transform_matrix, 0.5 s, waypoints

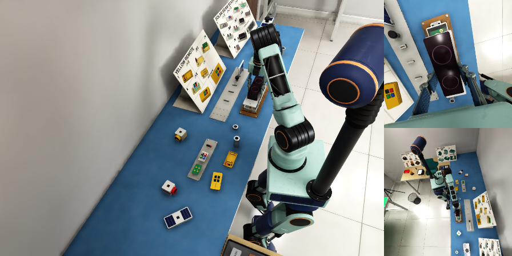R 170 -507 917, 1 1 -100, -97 25 0, 55. Base. Camera 208 700 2036, 18 -61 -77, -98 -19 -8
matrix: -0.250 -0.968 0.005 0.170 -0.968 0.250 0.009 -0.507 -0.010 -0.003 -1.000 0.917; gripper: 0.055
base: 0.000 0.000 0.000

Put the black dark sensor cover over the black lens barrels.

matrix: -0.244 -0.970 0.002 0.144 -0.970 0.244 -0.001 -0.536 0.001 -0.002 -1.000 0.911; gripper: 0.044
